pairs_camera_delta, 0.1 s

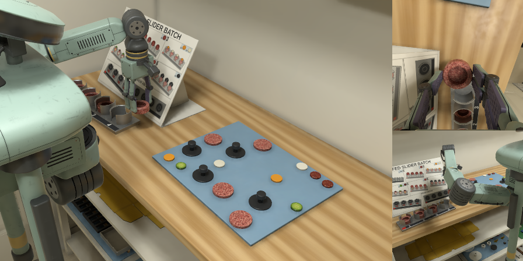R -174 -90 1334, -2 84 54, -70 38 -61, 56. Base. Camera 757, 2 -84 -54

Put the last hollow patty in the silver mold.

position x=-45 y=-12 z=+25 rotation rx=+0.1 ry=-0.1 rz=+0.2 grip=-1
